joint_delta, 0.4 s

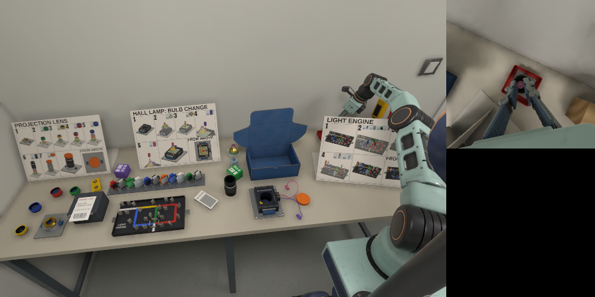R joints 30 76 34 31 -14 67 -59, 761 -185 112, 27 25 -93, 65 -76 -1, 17. Torso joints 440. Base. Camera -199 459 896, 73 -3 -68, -9 -99 -5

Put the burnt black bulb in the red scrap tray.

R507500499527500476499483 B500500500
